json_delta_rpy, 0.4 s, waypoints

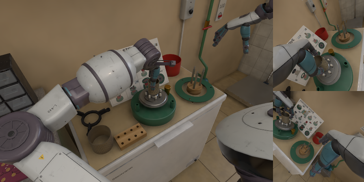R 595 -438 323, -1 0 -100, 94 34 -1, 119, tips 21 -14 152, 30 130 154, 6 130 155. L 681 -50 205, 0 0 -100, -79 62 0, 31, tips 22 -23 153, 22 -93 154, 9 -55 79. Camera 143 308 720, 68 -33 -66, -48 -88 -5

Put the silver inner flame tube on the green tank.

{"right": {"position": {"x": 0.1, "y": -0.1, "z": 0.0}, "thumb": {"thumb_x": -0.1, "thumb_y": 0.1, "thumb_z": 0.0}, "index": {"index_x": 0.0, "index_y": -0.1, "index_z": 0.0}}, "left": {"position": {"x": -0.1, "y": 1.5, "z": -20.2}, "grip": 0.13, "thumb": {"thumb_x": 0.8, "thumb_y": -17.6, "thumb_z": -2.9}, "index": {"index_x": 2.1, "index_y": 16.8, "index_z": -2.9}, "middle": {"middle_x": 0.0, "middle_y": 0.0, "middle_z": -0.1}}}
